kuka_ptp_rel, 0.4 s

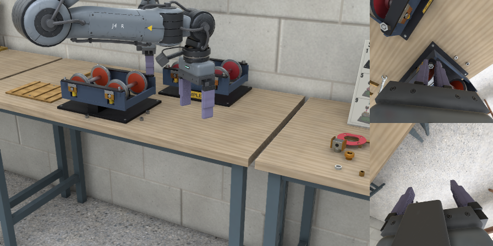R joints -50 1 -1 137 2 -87 -1, 160 -247 210, 0 0 -100, 0 -100 0, 94. L joints 61 60 -111 102 -46 -22 -83, 327 341 132, 0 -1 -100, -49 -87 1, 18. Torso joints 697. Base. Camera -439 -1191 638, 47 79 -39, 86 -52 0

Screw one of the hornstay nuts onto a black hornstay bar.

R: PTP_REL {A1 0.04, A2 -0.04, A3 0.05, A4 0.00, A5 0.00, A6 -0.03, A7 -0.06}
L: PTP_REL {A1 -6.32, A2 0.90, A3 8.73, A4 -0.46, A5 -3.11, A6 -1.56, A7 45.83}
